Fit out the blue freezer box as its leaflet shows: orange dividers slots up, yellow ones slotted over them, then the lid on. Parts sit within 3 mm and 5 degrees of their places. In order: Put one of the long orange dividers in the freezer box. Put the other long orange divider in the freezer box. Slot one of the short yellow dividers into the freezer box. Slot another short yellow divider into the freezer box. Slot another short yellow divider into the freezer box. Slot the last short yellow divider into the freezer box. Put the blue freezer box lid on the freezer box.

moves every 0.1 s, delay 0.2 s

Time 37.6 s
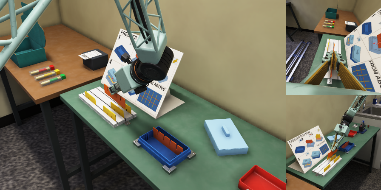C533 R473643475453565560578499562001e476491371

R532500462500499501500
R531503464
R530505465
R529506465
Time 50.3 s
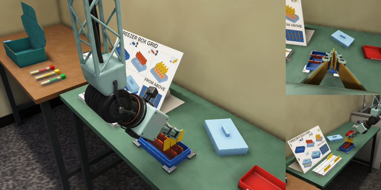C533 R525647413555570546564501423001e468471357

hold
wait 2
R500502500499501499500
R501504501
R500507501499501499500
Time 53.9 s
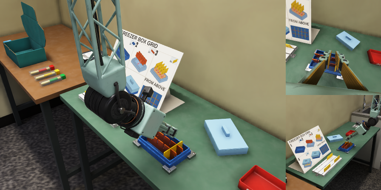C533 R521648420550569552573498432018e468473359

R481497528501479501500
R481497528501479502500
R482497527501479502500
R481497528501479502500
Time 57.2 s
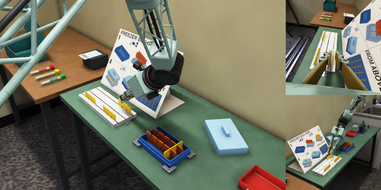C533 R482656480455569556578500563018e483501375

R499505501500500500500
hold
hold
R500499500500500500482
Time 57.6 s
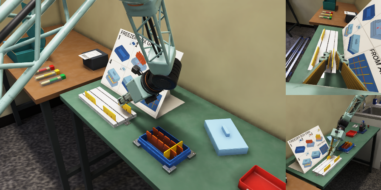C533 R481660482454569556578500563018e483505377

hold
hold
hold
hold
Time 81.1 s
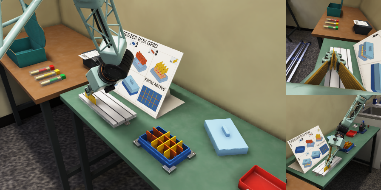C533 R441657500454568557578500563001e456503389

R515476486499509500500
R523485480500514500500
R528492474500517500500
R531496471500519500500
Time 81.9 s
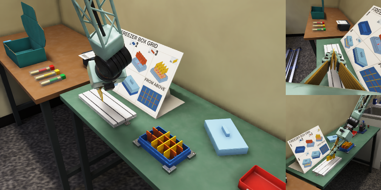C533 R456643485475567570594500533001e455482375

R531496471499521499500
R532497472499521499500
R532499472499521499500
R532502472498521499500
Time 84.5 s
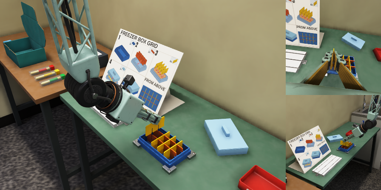C533 R510647432556568547564500423001e452474369

R500511500
R500510500
R500509500
R500508500
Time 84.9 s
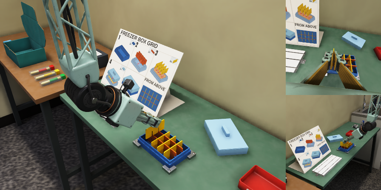C533 R510651432558568546563500422001e453478372

R500509500
R501510500
R500511500
R500511500
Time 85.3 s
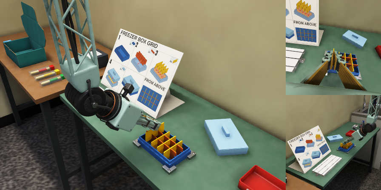C533 R510655432558568546563500422001e454482375

R500511500
R500507500
R500505500
hold
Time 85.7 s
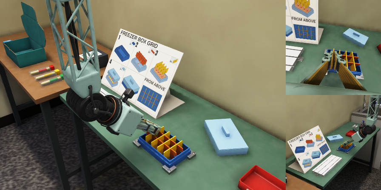C533 R510659432558567546563500422001e455485377

R500502500
hold
hold
R500502500500500500512
hold
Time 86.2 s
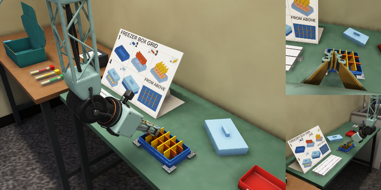C533 R510660432558567546563500422001e455486378

hold
hold
R500496500
R500490500
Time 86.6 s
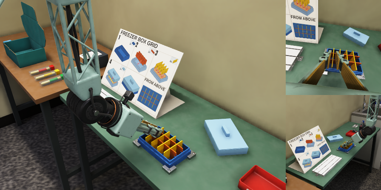C533 R510661433558567546563500422018e455487378

R503482500500501501503
R508474500500502501500
R520473502500505500510
R533479502500509500500
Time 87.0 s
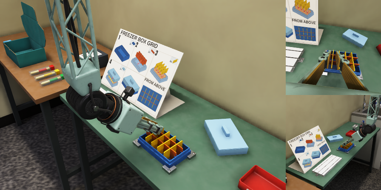C533 R511656433558568546562500422021e454483376

R545487505500513500514
R552491504500516500500
R554495504500516499517
R555499504500516499500
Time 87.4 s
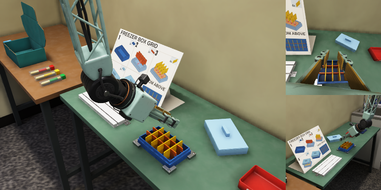C533 R526647433563568538551501414043e457477370

R555504503500517499516
R555508504500517499500
R553512504500516499514
R550512504500515498500
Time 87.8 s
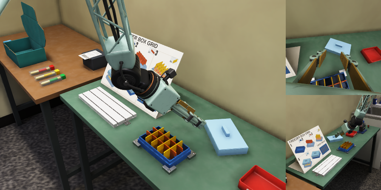C533 R548648435569569522529501404068e465482370

R541510503500512498506
R528508501500508498500
R516503500501505498500
R507502500
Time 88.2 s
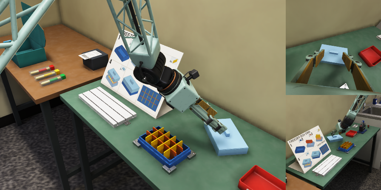C533 R567652436572569507510500401083e474493374

R503501501
hold
hold
hold
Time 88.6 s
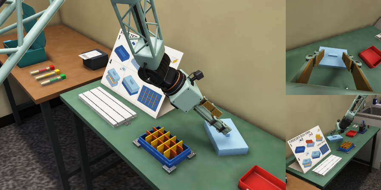C533 R570653436573568506507501400083e476497375

hold
hold
R502502500
R505505500
R508509500
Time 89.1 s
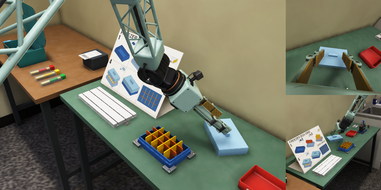C533 R570653436573568506507501400083e476497376

R510512500
R511513501
R510512501500499499500
R507508501
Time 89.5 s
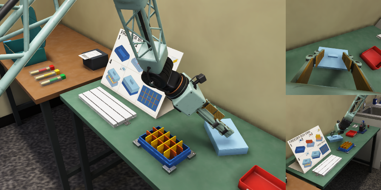C533 R574657436573568505507500400083e478500376

R505506500
R503503500500500500500
hold
R499500501
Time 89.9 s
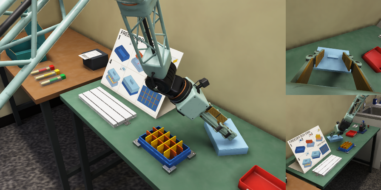C533 R577660436574567506508500400083e481504377

R499500500500500500460
R500500500500500500460
R500500500500500500460
R500500500500500500460
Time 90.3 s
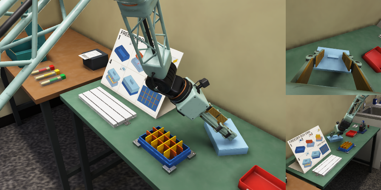C533 R577660436574567506507500400083e481504377

R500500500500500500460
R500500500500500500460
R500500500500500500490
R500500500500500500490
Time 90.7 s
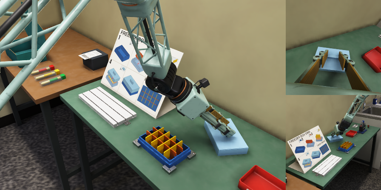C533 R577660436574567506507500400049e481504377

R500499500500500500490
R500495500
R500488500
R499477500
R497470499500499501500
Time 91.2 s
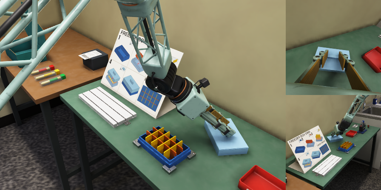C533 R577660436574567506507500400048e481504377

R489468497500497501500
R480473495500494500500
R467481492499491500500
R456488489499488500500
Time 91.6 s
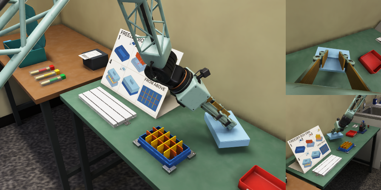C533 R574647436573568509511501401048e476491371

R450491487499486500500
R449494486499485501500
R449497487499485501500
R449499487499485502500
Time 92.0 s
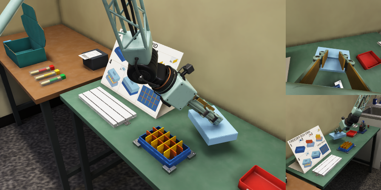C533 R558642432572566520527500404048e470482367

R448502487499485502500
R449504487499485501500
R453508488499486501500
R460511490500488501500
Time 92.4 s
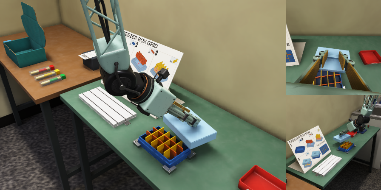C533 R536641427566567535547500412048e462473363

R473510494500491502500
R485508497500494502500
R494506499
hold
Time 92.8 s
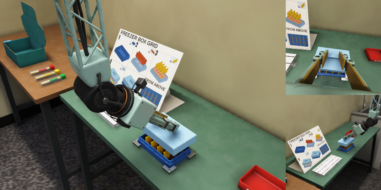C533 R519645423559566546561500421048e459473364

R500501500
hold
hold
R500500500
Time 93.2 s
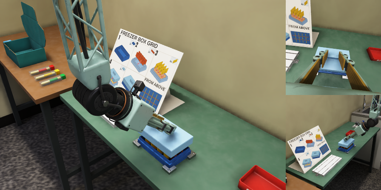C533 R518646423557568547563500423048e460473364

R500500500500500499500
hold
hold
hold
R499503500
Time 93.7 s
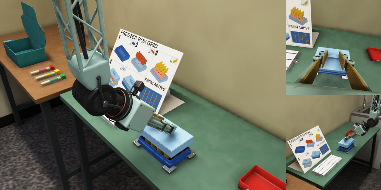C533 R518646423557567547563500423048e460473364

R499506500500501501500
R499508500
R500509500
R500509500
R500508500
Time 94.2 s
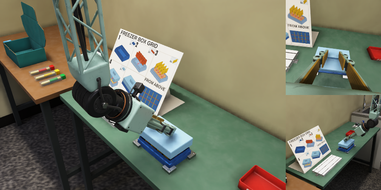C533 R517648423557568546563500422048e460475365

R500506500
R500506500
R500506500
R500506500
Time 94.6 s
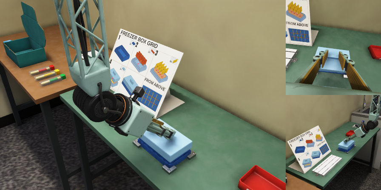C533 R517652423557568546563500422048e461478368

R500506500
R500505500
hold
R500503500
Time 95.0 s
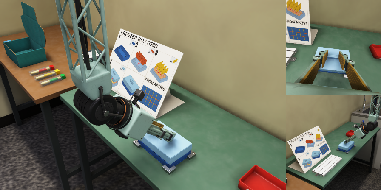C533 R517654423557568546563500422048e462480369

hold
hold
hold
R500503500500500500527
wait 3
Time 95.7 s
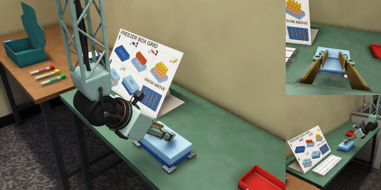C533 R517654423558567546563500422048e462480370

hold
hold
R500497500
R500493500
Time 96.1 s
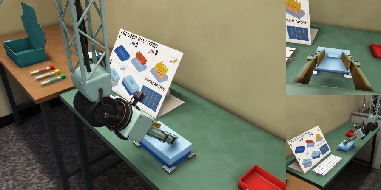C533 R517655423558567546563500422076e462481370

R498484498
R495474496
R490465492
R484461487
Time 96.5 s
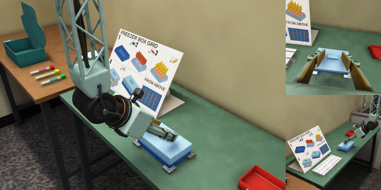C533 R517651422558567547563500422076e461478368

R481461484
R480463483
R485470487499500500500
R489478490
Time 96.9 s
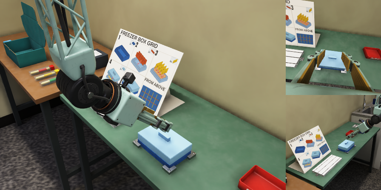C533 R510635417557567547563501422076e453464357

R494488495
R498496498
hold
hold
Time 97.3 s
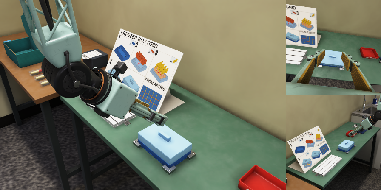C533 R506627413557568546563500422076e446455349

hold
hold
hold
hold
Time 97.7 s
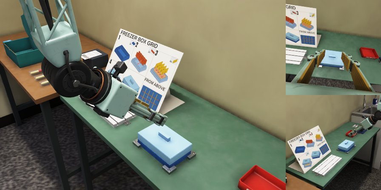C533 R506627413557568546563500422076e446455349

hold
hold
hold
hold
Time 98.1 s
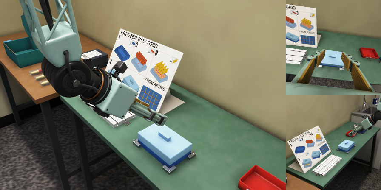C533 R506627413557568546563500422076e446455349

done
